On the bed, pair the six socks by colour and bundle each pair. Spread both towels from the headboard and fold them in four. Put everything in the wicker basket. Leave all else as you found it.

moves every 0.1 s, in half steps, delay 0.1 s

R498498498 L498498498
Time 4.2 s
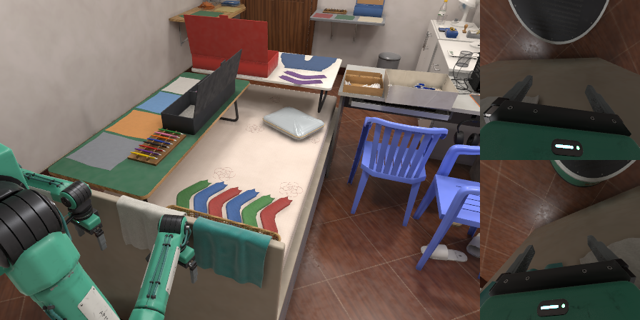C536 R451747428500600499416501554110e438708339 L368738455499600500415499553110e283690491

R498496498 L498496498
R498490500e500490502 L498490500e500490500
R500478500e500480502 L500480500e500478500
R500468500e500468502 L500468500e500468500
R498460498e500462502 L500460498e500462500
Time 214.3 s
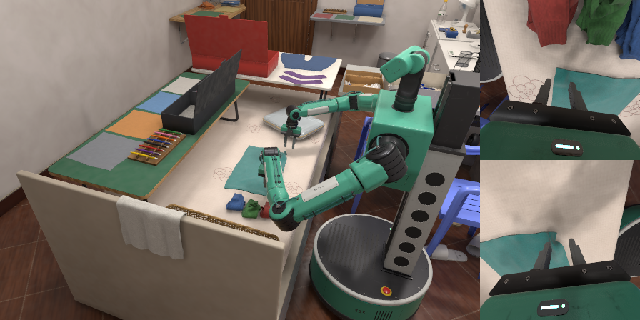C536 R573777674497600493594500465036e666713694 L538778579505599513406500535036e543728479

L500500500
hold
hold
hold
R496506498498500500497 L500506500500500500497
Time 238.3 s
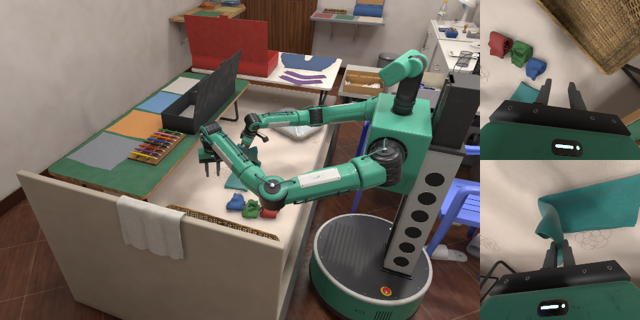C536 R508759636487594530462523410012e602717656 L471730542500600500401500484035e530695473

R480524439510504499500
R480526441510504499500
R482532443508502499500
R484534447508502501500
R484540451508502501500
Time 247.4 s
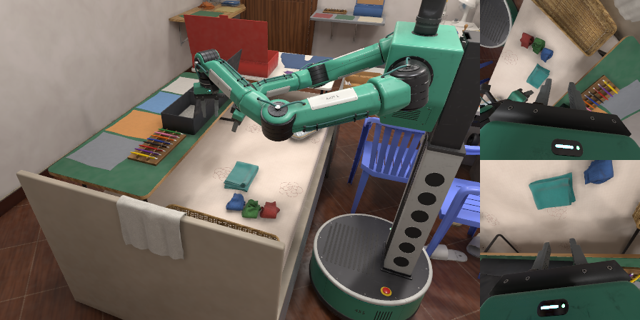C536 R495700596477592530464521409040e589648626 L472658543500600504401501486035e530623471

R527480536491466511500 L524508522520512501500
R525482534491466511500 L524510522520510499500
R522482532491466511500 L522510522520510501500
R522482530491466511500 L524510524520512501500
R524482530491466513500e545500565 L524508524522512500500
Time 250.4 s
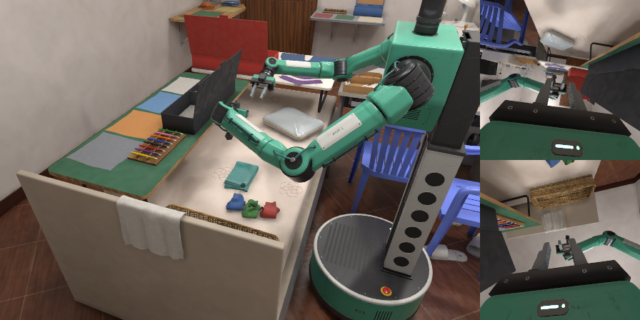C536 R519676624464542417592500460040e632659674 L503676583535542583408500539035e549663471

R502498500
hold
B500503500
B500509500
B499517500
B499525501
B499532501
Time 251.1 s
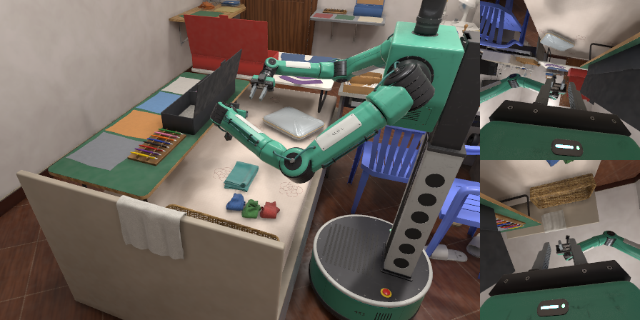C536 R518676621464542417592500460040e631659671 L502676580535543583408500539035e547663468

B499539502
B499545502
B499551502
L502498496 B499556502
B498562502
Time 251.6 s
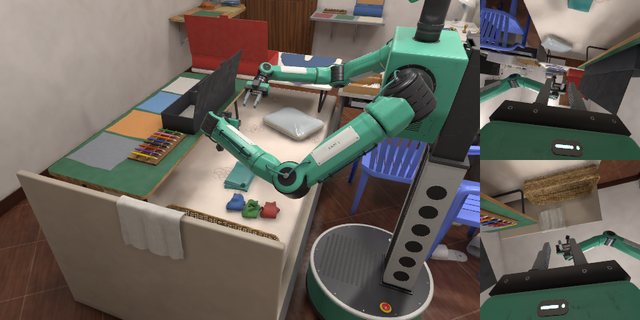C536 R509676601464542417592500461040e622659651 L494676559535543584408500539035e540663448

B498566502
B498569502
B498571503
B498574503
B498575503
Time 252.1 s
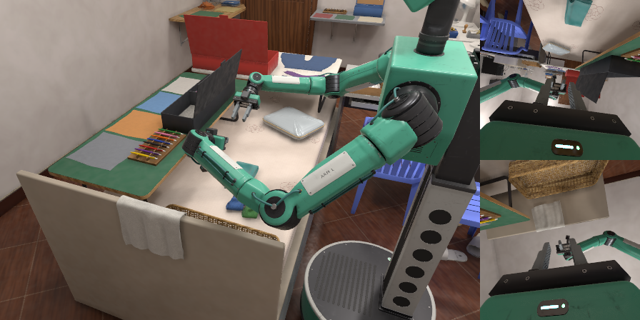C536 R497676567465542416592500462040e609659618 L482676526534542584407500538035e528664414

B498576502
B497575503
R502498500500498500500 B497574503
R504498500 B498572503
R502498500500500500500 B498569502
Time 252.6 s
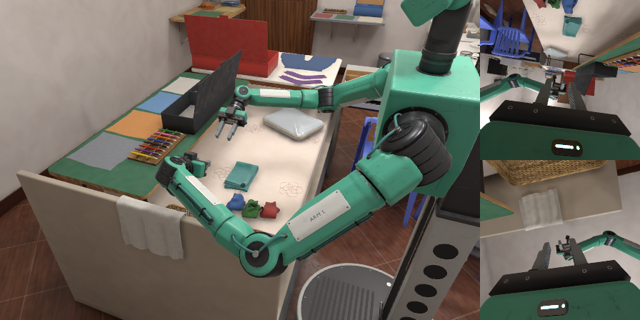C536 R482676529466542416593500463040e594659581 L468676487533542584407500537035e516664376

R502498500 B498566502
B498562502
B499557502
B499552502
B499546502
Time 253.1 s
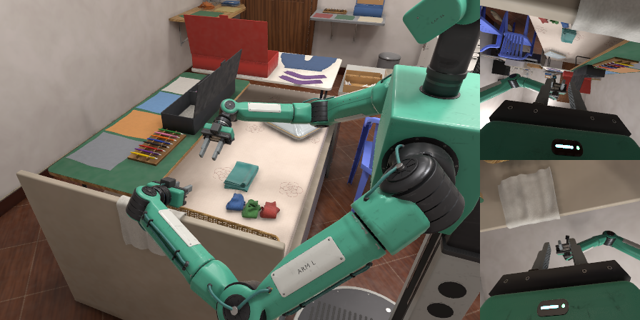C536 R470676496467542416593500464040e581659549 L456676454533542585407500536035e505664344

B499540501
B499533501
B499525501
B499518501
B500511500
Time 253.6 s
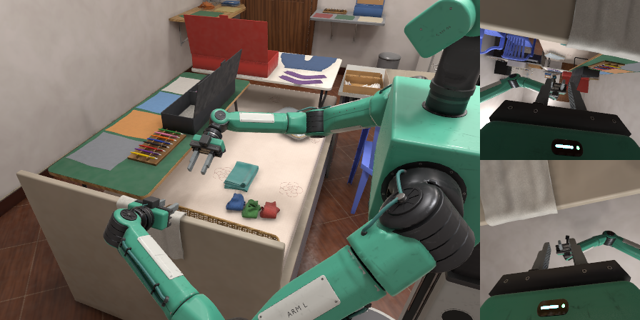C536 R463676476467542416593500464040e574659531 L449676435532542585407500536035e499664325

hold
hold
hold
hold
hold
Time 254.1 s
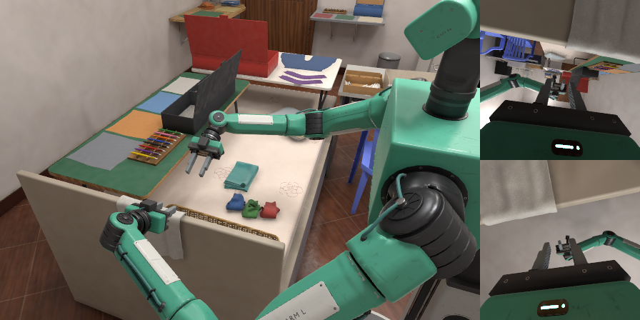C536 R462676474467542415593500464040e573659528 L448676433532542585407500536035e498664322

hold
hold
hold
R502500500 L502500500
R502508498e494510496 L502508500e498510506
R502522498e496524496 L502522500e498524506
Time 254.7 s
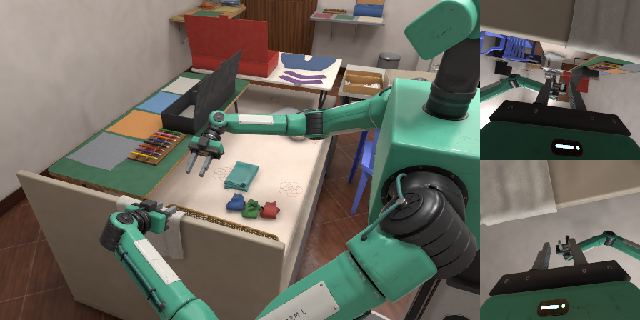C536 R462676474467542415593500464040e573659528 L448676433532542585407500536035e498664322

R502536500e496538496 L502536500e498536506
R502546500e496544494 L502546498e500544506
R502550500e496546494 L502550498e500546506
R502548498e496546494 L502548500e500544506
R502542498e496544496 L502542500e498542506
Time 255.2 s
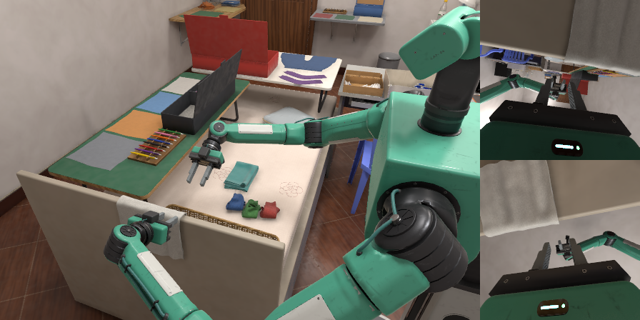C536 R462687474467542415593500464040e573668528 L448687432532542585407500536035e498673323

R502540498e496542496 L502540500e498542506
R502536500e496540498 L502536498e498540504
R502536500e496540498 L502536500e498540504
R502540500e496542496 L502540500e498542504
R502540500e496544496 L502540500e498542506
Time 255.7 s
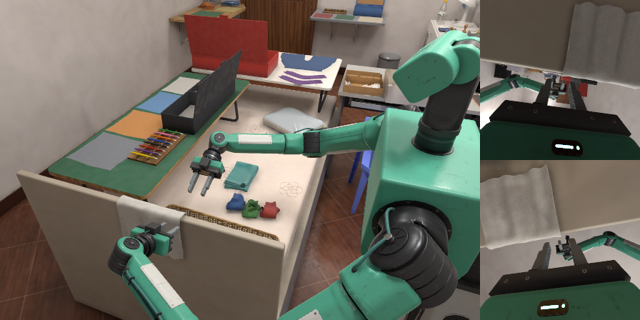C536 R462697474467542415593500464040e573679528 L448697432532542585407500536035e498684323

R502542500e496544496 L502542498e498542504
R502542498e496544498 L502542498e498542504
R502540498e496542498 L502540500e498544504
R502530500e494540500 L502530500e496540504
R502516500e496528500 L502516500e496528504
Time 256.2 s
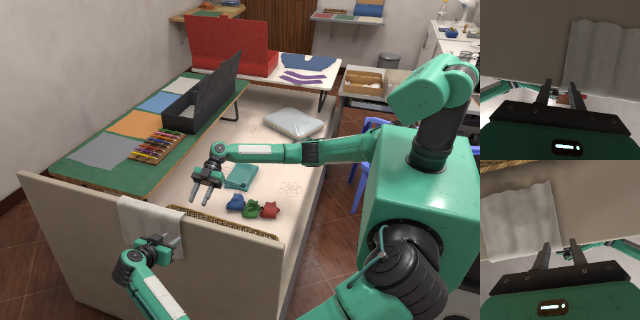C536 R462709474467542415593500464040e573690528 L448709433532542585407500536035e498695323

hold
hold
hold
hold
L502500500
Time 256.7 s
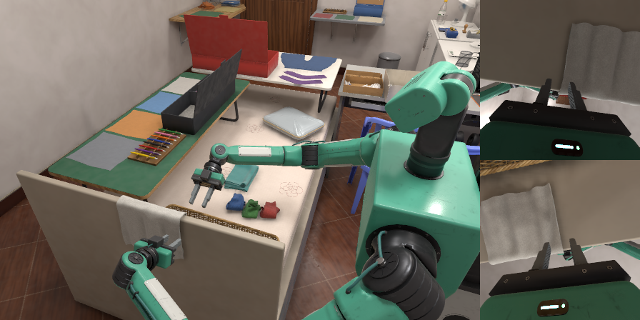C536 R462711474467542415593500464040e573694528 L448710432532542585407500536035e498699323

R500506500 L500506500
R494522500 L496520500
R488542501 L488538501
R480560499 L482558503
R476570500 L480570503
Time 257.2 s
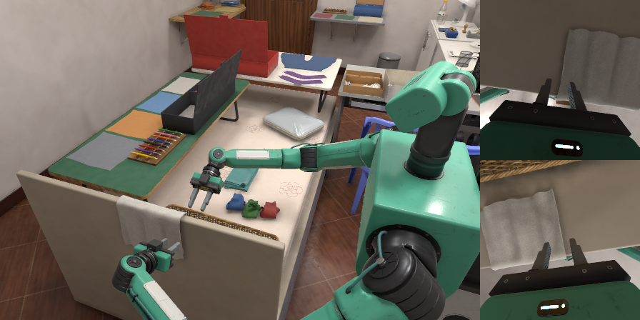C536 R460717475468542415593500464040e572695526 L446716433532542585407500536035e498700324

R476572498 L482574505
R480570495 L484572505
R481566493e467506464 L486572507
R483564491502500500500 L487574509
R483560489 L491576511
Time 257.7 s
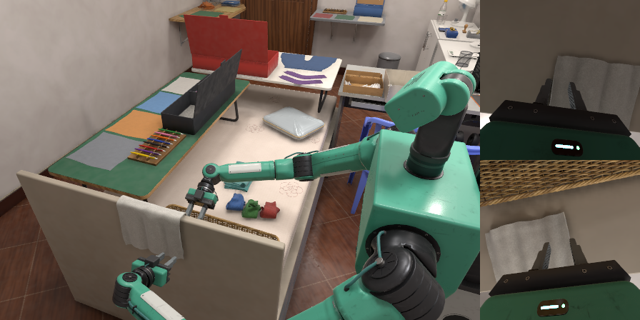C536 R455734474468542415593500465040e565699517 L442734434533542585407500536035e499703333

R487554487 L495568512
R489540489 L497552510
R493524492 L499532508
L500514502
L502502500
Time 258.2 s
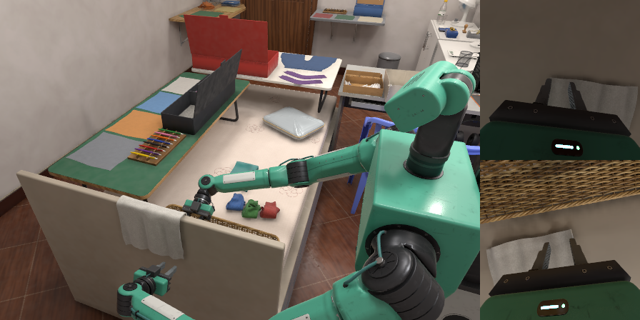C536 R451747471468542415594500465040e559701509 L440750437533542585407500536035e500704343

R504498500
hold
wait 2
R500498498
hold
hold
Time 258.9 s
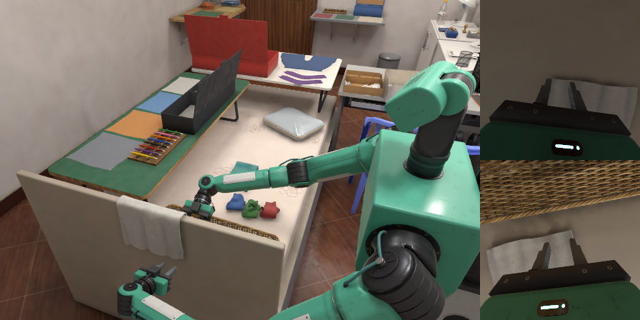C536 R451747471468542415594500465040e559701508 L440750437532542585407500536035e500704344

hold
R501500490500500500495 L505498508
R499504480 L507496518
R494508468 L512494529e495494518
R491512465 L514494533
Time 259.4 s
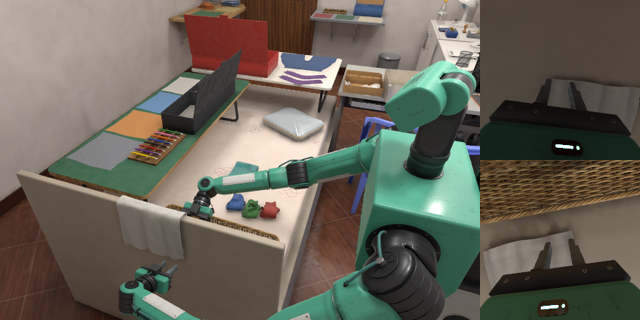C536 R451748468468542415594500465035e559701507 L441750440532542585407500536035e500704345

R494510466500500502500 L514494531
R496506474 L510494523
R499502486 L507496512
hold
hold
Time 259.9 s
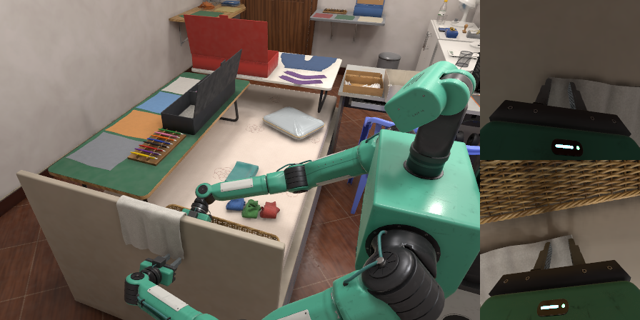C536 R449750462468542415594500465035e557702503 L443749446532542585407500536035e500704348

R502496500
L502498500
R500496498 L502498502
R500496494 L504496506
R499498492 L504496506
R501498492 L504498506
R499498492 L504498506
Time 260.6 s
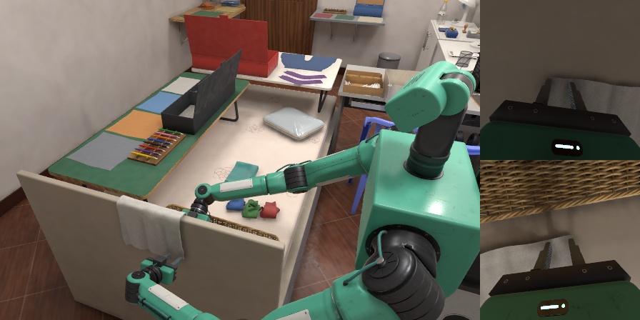C536 R448750461468542415594500465035e556703503 L443749447532542585407500536035e500704348

R499498492 L505498508
R499496492 L504498506
R499496492 L504498506
L504496506
L504496506
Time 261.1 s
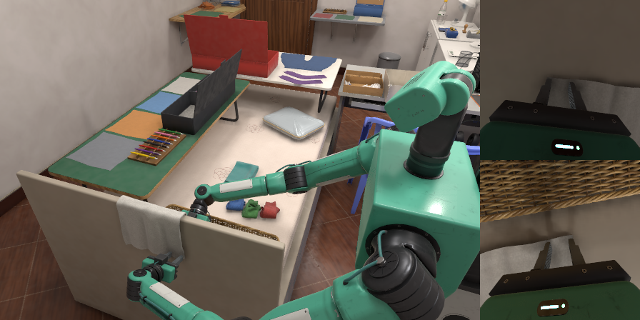C536 R448750460468542415594500465035e556703502 L444749449532542585407500536035e500704349

L504496506
L506496506
hold
hold
R499498492500500500497 L504496506500500500497
hold
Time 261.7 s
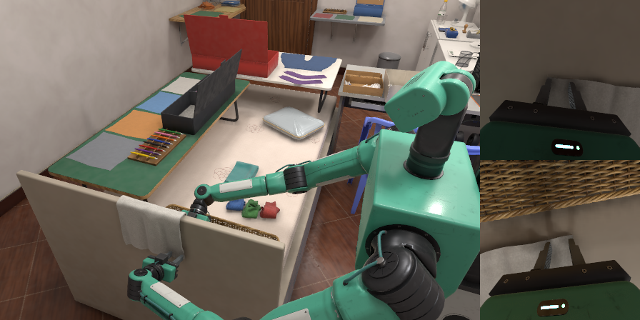C536 R448750460468542415594500465035e556702502 L444749449532543585406500535035e500704349

hold
R499496492500500500497 L506498506502502500497
R500496494
R500496494498500500497 L504496504500500500497
L506496506500500500500
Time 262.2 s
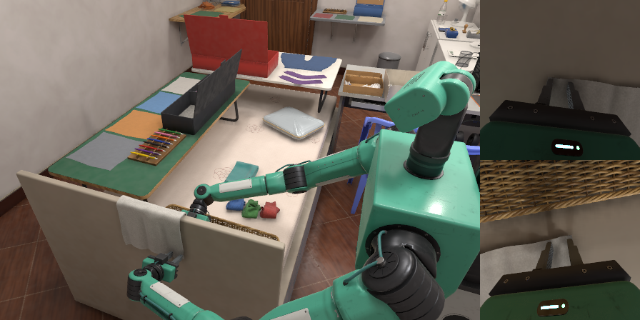C536 R448750460468543415594500465027e556702502 L444749449532542585407500536027e500704350

R501498492500502502497 L506498506500500500497
hold
R502498494500500500497 L506498506502502500497
hold
R499498492500500500497 L504498506500500500497
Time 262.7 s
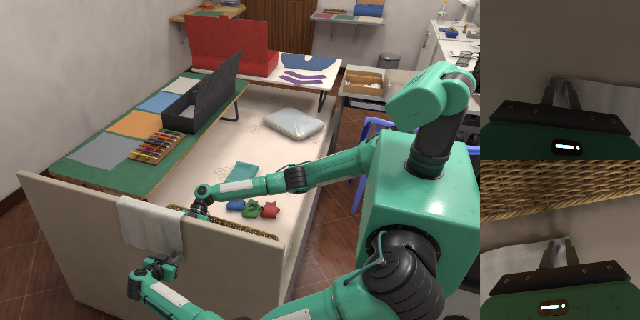C536 R448750460468542415593500465021e556703502 L444749449532542585407500536021e500704350

hold
R500496494500500500497 L506496506500500500497
hold
R502498494500500500497 L504498506500500500497
R501498492
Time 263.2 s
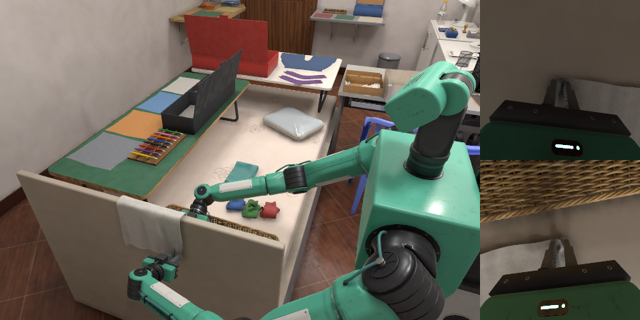C536 R448750460468543415593500465014e556702502 L444749449532543585406500535013e500704349

R501498492498500502497 L506498506502502500497
hold
R500498494500500500497 L506496506500500500497
hold
R501496492500500500497 L504498506500500500497
